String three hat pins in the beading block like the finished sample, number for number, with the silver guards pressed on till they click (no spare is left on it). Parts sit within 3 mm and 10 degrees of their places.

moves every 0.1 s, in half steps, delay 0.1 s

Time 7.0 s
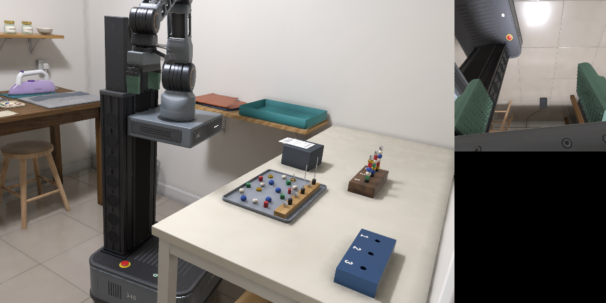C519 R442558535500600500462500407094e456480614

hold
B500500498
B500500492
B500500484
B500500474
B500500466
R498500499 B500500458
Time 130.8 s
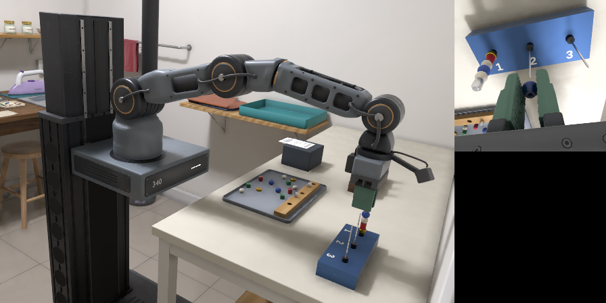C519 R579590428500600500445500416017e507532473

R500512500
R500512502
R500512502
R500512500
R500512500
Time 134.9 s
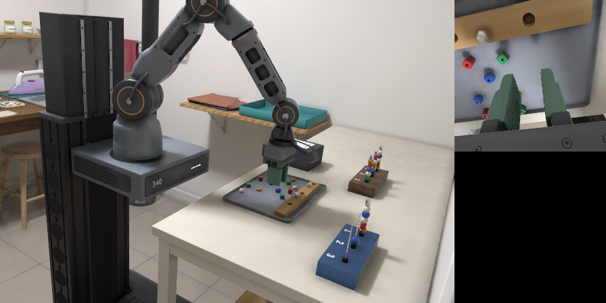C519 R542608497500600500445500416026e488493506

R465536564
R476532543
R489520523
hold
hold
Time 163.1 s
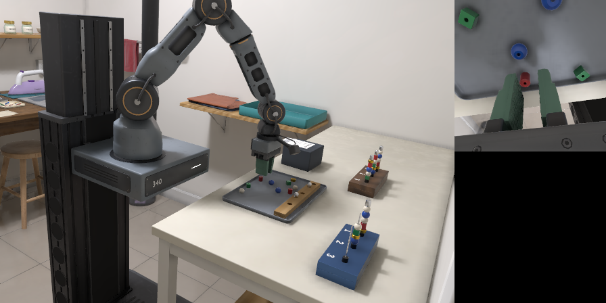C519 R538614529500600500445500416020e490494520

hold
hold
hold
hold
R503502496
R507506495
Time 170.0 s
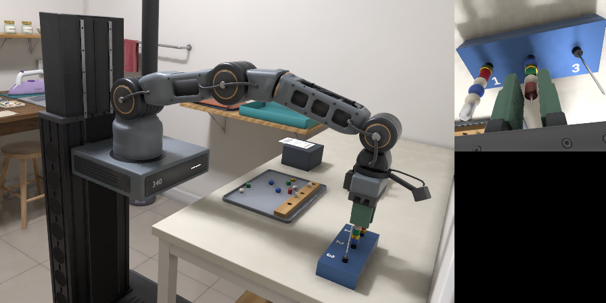C519 R579599428500600500445500416020e508536473

R500458502
R494448515
R489454535
R481472564
R474494587
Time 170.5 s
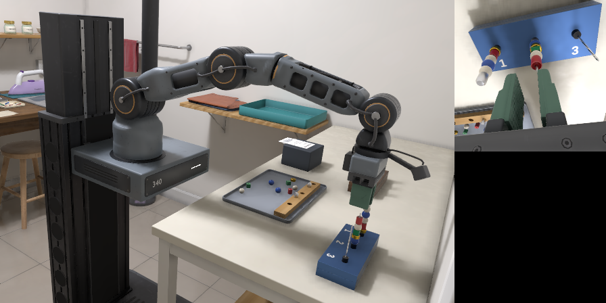C519 R578589433500600500445500416020e507528475

R470512601
R468520603
R468528601
R468532601
R470536601
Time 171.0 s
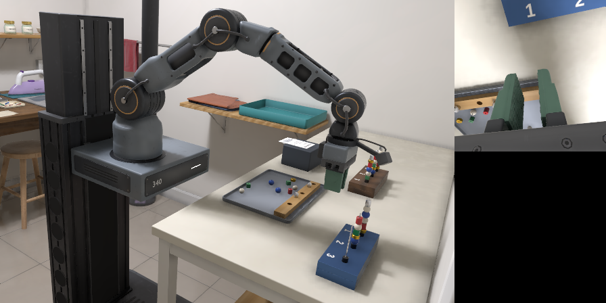C519 R570593459500600499445500416020e500508488

R471536599
R471540597
R471542595
R474546591
R474546585
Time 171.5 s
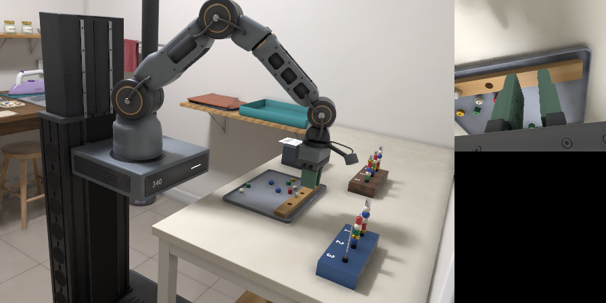C519 R563604484500600500445500416020e498502499

R481544566
R488536545
R493522521
hold
hold
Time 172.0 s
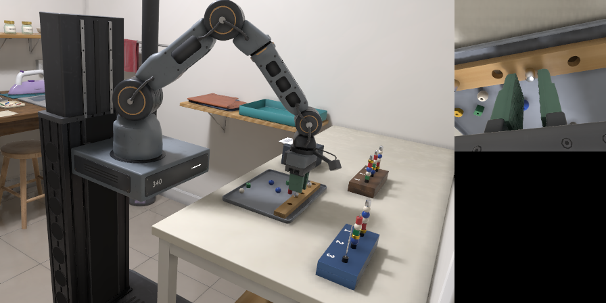C519 R559612497500600500445500416020e499502505

hold
hold
R500512500
R500524500
R500526500
R500518500
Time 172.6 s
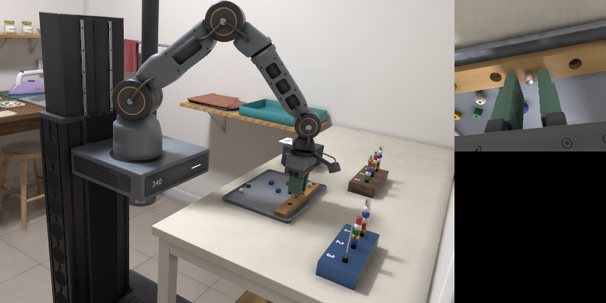C519 R559615497500600500445500416020e501504505

R500510500
R500504500
hold
R500500500500500500481
hold
hold
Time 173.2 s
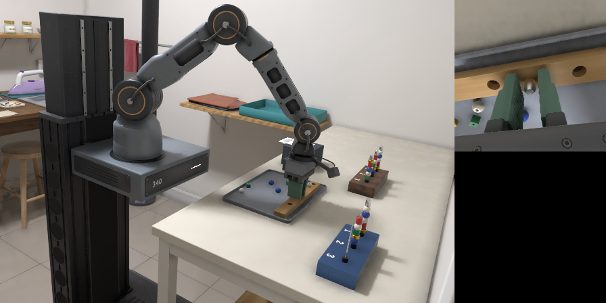C519 R559617497500600500445500416020e502505505

hold
hold
hold
R500498500
R500480500
R501462496
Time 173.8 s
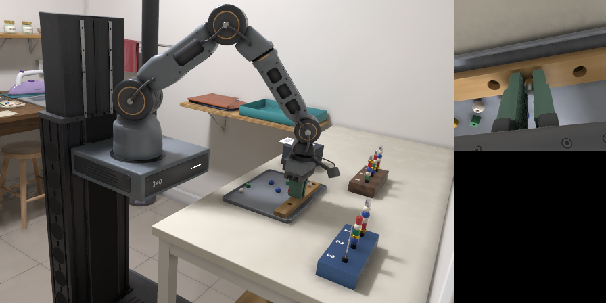C519 R559617497500600500445500416011e502505505

R505450478
R512448455
R519446432
R523448418
R526454411
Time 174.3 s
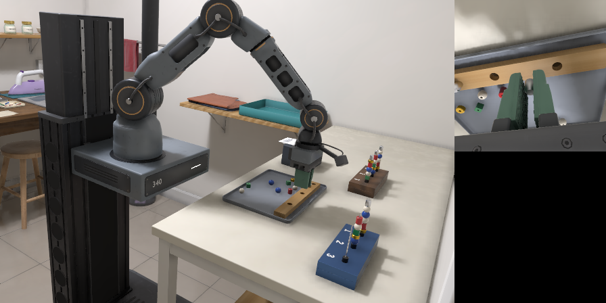C519 R562605489500600500445500416011e497501502

R527458407
R527462405
R527464405
R527468403
R527470403
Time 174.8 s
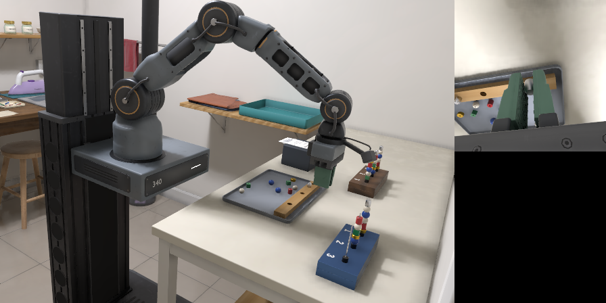C519 R568594465500600500445500416011e498505492

R527474403
R527476403
R527482405
R526490409
R522504428
